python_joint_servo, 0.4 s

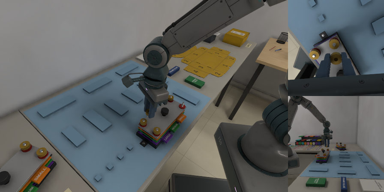R joints -5 16 -18 121 7 43 -48, 460 -72 121, 1 0 -100, 52 -85 0, 23. Torso joints 470. Base. Camera 483 361 543, 0 -77 -63, -99 -8 9
arm.servo_j([-0.094, 0.282, -0.311, 2.120, 0.128, 0.748, -0.845])
arm.gripper.move(0.023)
torso.move(0.470)
base.move(0.000, 0.000, 0.000)

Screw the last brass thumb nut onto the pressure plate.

arm.servo_j([0.193, 0.164, -0.200, 2.287, 0.057, 0.693, -1.921])
arm.gripper.move(0.013)
